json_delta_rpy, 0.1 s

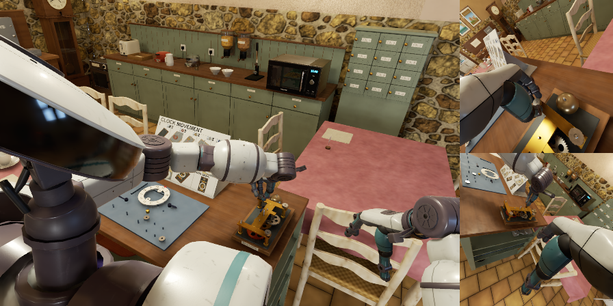R 495 -456 251, 0 0 -100, 87 50 -1, 119, tips 21 -14 152, 30 130 154, 6 130 155. L 821 -113 99, 2 3 -100, -66 -75 -4, 14, tips 21 -41 152, 33 -76 154, 9 -76 152. Base. Camera -108 -245 837, 83 25 -50, 30 -95 3

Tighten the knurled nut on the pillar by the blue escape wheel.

{"left": {"grip": 0.23, "thumb": {"thumb_x": 0.0, "thumb_y": 1.4, "thumb_z": 0.1}, "index": {"index_x": -0.1, "index_y": -1.0, "index_z": 0.0}}}
